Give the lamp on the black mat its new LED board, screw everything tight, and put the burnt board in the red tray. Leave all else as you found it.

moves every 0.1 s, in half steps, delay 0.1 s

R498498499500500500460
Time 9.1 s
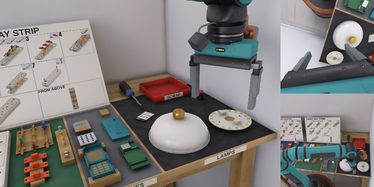C523 R540560371500600500419500559110

R490500505500514500460
R481502515500538500460
R468506524500570500470
R459508533500598500500
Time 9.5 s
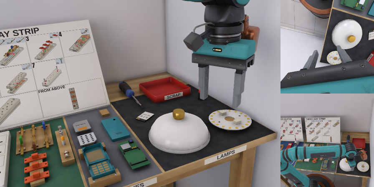C523 R538560373500600500426500567052

R454510536500620500500
R452510540500630500500
R452510540501636498500
R452510542501636498500
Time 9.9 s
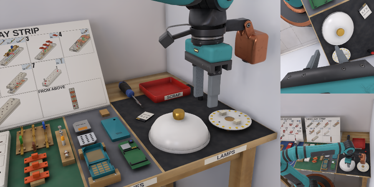C523 R531562379500600500488500599050

R450510541500638500500
R453510538502638501500
R456510535502638501500
R462516528500638500500
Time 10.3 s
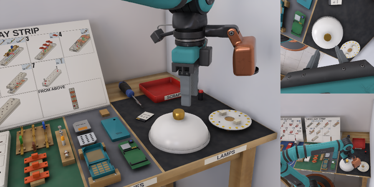C523 R524564385500600500551500586050

R470522524500640500500
R478530516500644500500
R486536511502648501500
R493538504502636501500
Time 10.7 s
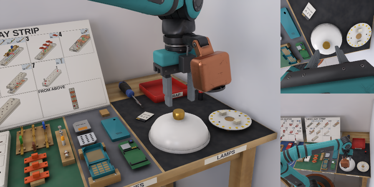C523 R520568389501600500596499527050

R496540501501620502500
R498538499499584502500
R498536499499550502500
R498528499500522500500
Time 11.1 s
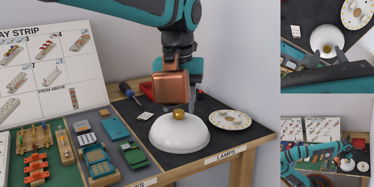C523 R519574389500600500594500467050

hold
hold
hold
hold
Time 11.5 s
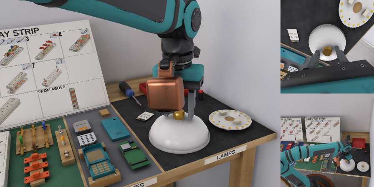C523 R519577389500600500592500462050

hold
hold
R499496498
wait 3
R501498498500500500462
hold
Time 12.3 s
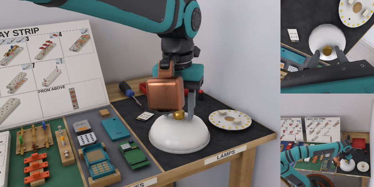C523 R519577389500600500592500462050

hold
hold
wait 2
R500498500500454500500
R500498500500408500500
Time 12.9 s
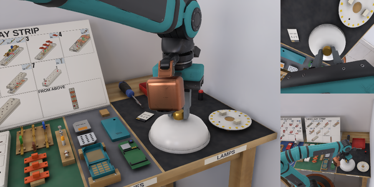C523 R519577389500600500592500462029

R500498500500368500500
R500498500500352500500
R500498500500346500500
R500498500500346500500
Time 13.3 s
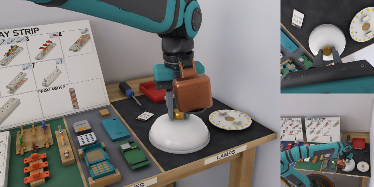C523 R519577389500600500599500517029

R500498500500346500500
R498498499500346500500
R498498499500346500500
R498498499500346500500
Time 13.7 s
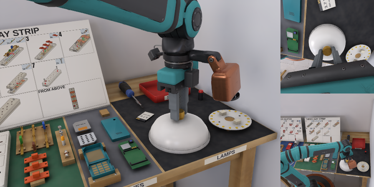C523 R519577389500600500554500584029

R498498499500346500500
R499498498500346500500
R499498498500346500500
R499498498500346500500
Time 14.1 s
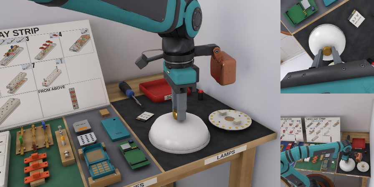C523 R519577389500600500473500596029

R499498498500346500500
R499498498500346500500
R499498498500346500500
R499498498500346500500
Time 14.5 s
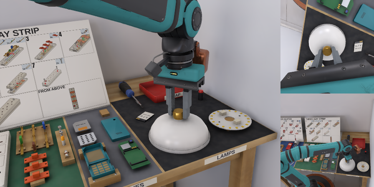C523 R519576390500600500411500545029

R499498496500344500500
R499498496500344500500
R499498496500346500500
R501498496500346500500
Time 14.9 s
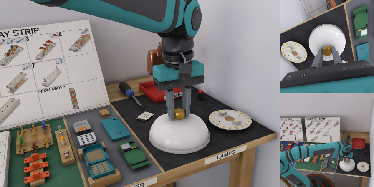C523 R519576390500600500407500463029

R501498496500346500500
R501498496500346500500
R501498498500346500500
R501498498500346500500
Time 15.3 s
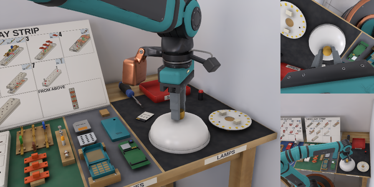C523 R519576389500600500465500406029

R501498498500346500500
R502498499500354500500
R502498499500392500500
hold
